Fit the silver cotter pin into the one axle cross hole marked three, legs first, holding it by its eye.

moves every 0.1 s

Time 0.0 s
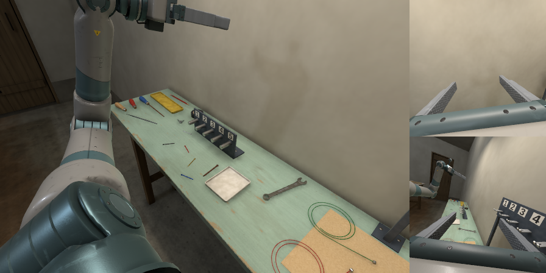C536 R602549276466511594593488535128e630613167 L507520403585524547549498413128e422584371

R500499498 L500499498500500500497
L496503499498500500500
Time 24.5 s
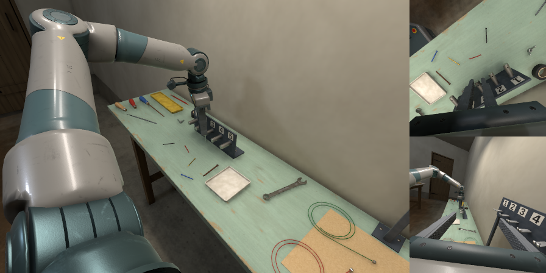C536 R602549275467511594593488535128e630613167 L500616416509600503477499597031e425525371

L498491498501500499500
L497484497501500498513
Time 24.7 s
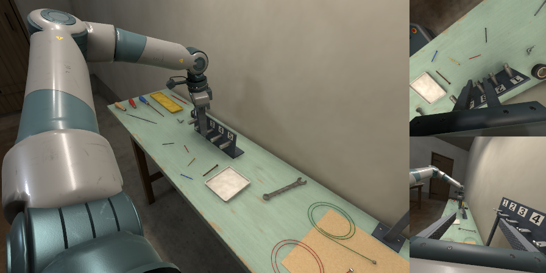C536 R602549275466511594593488535128e630613167 L500615416510599503477499597043e424525370

L496481496502500495500e480512494
L495481495503500493500e472526493
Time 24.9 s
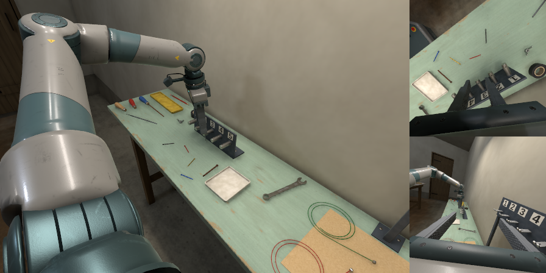C536 R602549275466511594593488535128e630613167 L499612416513599505477499597043e420526369

L495483495503500491500e467539492
L498485493503501490511e472532491
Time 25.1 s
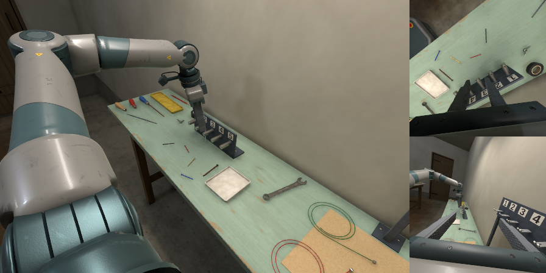C536 R602549275466511594593488535128e631613167 L498609415519598507477498597054e414533368

L502488491502502491500e486486487
L498488493503501492500e496443480
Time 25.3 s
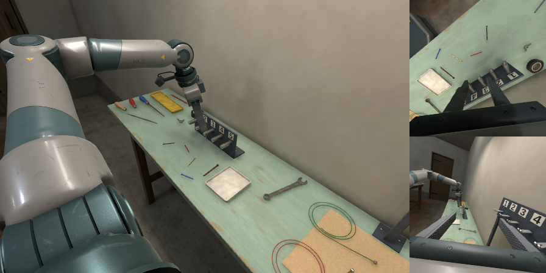C536 R602549275466511594593488535128e631613167 L499607413525596507478498598054e410535365

L492487495503499494500e497440478
L490487496503498493500e491465480
